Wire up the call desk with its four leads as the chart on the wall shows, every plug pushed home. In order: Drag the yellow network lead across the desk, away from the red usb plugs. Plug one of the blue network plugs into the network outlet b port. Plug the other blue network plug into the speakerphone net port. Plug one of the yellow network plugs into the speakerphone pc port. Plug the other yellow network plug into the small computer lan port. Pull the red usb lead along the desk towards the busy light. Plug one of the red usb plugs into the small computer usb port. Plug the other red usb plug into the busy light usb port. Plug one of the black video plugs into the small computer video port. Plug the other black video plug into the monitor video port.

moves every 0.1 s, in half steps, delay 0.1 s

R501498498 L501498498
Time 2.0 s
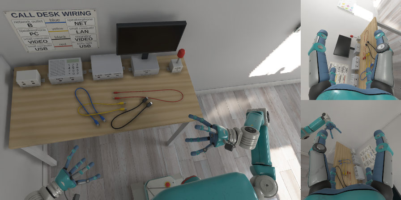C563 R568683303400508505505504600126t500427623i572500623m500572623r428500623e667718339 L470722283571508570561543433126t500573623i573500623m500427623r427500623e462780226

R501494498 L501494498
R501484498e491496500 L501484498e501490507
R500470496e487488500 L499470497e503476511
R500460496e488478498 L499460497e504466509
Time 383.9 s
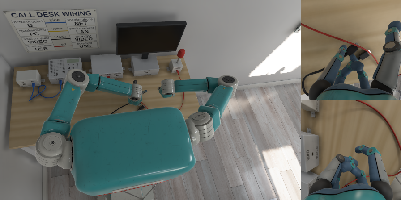C563 R566775395515593534463538415000t500513606i522500623m500484578r478500623e628709374 L520786384506597522570480569063t500593610i523500632m500517579r495500621e450707363

L492498501495496509500
L484498503488492518500
L482496504482490523500
L479496503479488527500
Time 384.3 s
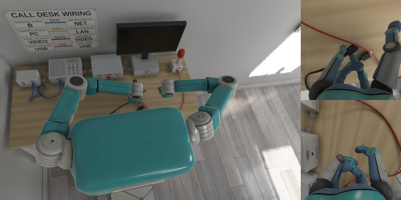C563 R566775395515593534463538415000t500513605i522500623m500484578r478500623e628710374 L518786384499598518569487572063t500593610i523500632m500517579r495500621e450714362

L477496503479488527500
L477494503479488527500
L479486503483490525500
L482474499486492519500
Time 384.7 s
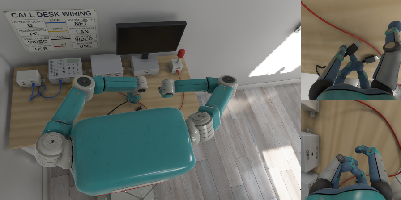C563 R566775395515593534463538415000t500513605i522500623m500484578r478500623e628710374 L512786385478598501561513578063t500593610i523500632m500517579r495500621e458713361

L484462498491496510500
R499498498 L488450499
L493448499e488468512
L495452498501500502500e489468509
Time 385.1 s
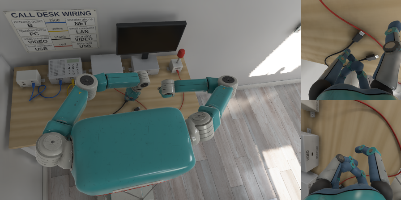C563 R566775395515593534463538415000t500513606i522500623m500484577r478500623e628710374 L509778385470595494557523579063t500593610i511500629m500517579r503500616e460709361

L497468497
hold
hold
hold
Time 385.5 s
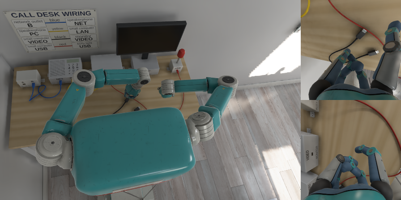C563 R566775395515593534463538415000t500513605i522500623m500484578r478500623e628710374 L508772385469595494557524579063t500593610i511500629m500517579r503500616e458704363

Lt500480511i511500501r484500506
L499498498t500458517r486500505
Lt500454515r485500504
Lt500453505i511500500r485500503
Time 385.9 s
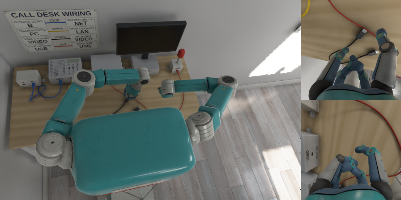C563 R566775395515593534463538415000t500513605i522500623m500484578r478500623e628710374 L508772385469595494557524579037t500567624i517500630m500517579r493500620e458705363

Lt500457497i511500499
Lt500470496i510500499r492500502
Li504500498
Li498500497
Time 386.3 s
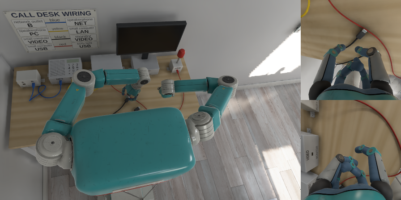C563 R566775395515593534463538415000t500513606i522500623m500484578r478500623e628710374 L508772385469595494557524579000t500520624i528500629m500517579r481500623e458705363

Li495500496
Li494500496
Li495500497
hold
L499498498501498497500
L498504496505498491500
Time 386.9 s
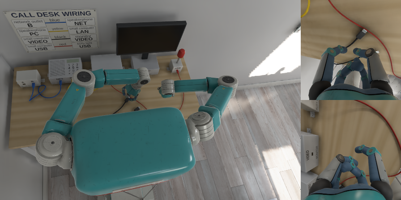C563 R566775395515593534463538415000t500513605i522500623m500484578r478500623e628710374 L508772385469595494557523579000t500517623i521500624m500517579r480500623e458705363

L498512495511498484500
L497518493515496480500
L495522489518494477500
L493524490519494474500
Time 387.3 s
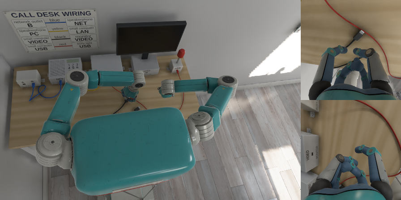C563 R566775395515593534463538415000t500513606i522500623m500484577r478500623e628710374 L507775384481598502557509582000t500517623i520500623m500517579r480500623e451706363

L493524490521494473500
L494522492521496473500
L496522491521496473500
L495526489520494476500
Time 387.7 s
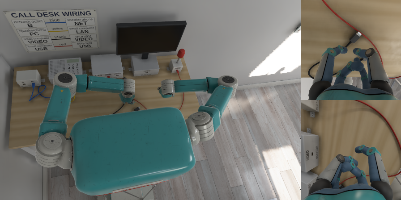C563 R566775395515593534463538415000t500513605i522500623m500484578r478500623e628710374 L507781382501599517553485583000t500517623i520500623m500517579r480500623e438711362

L495526489521494478500
L496524491517496479500
L497520493512498484500
L498512496508498492500
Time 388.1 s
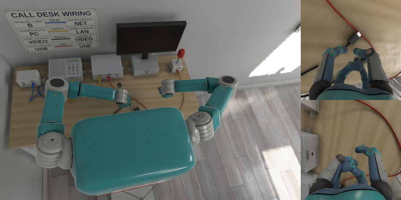C563 R566775395515593534463538415000t500513605i522500623m500484578r478500623e628710374 L506787381516594530547466582000t500517623i520500623m500517579r480500623e428718359

hold
hold
hold
L503500512510504498500
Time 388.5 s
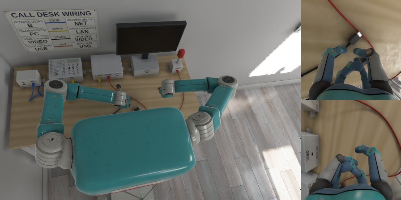C563 R566775395515593534463538415000t500513606i522500623m500484578r478500623e628710374 L506788381518593532545463581000t500517623i520500623m500517579r480500623e427720358

L507506525520510496500
L509514531522510495500
L508520529520510496500
L504520518514506496500
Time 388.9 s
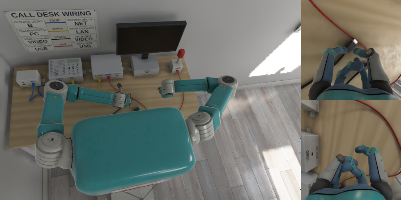C563 R566775395515593534463538415000t500513605i522500623m500484578r478500623e628710374 L508790386523587543549452573000t500517623i520500623m500517579r480500623e427721357

L497518508
L491514504504498498500
L491512504
L495512502504500498500
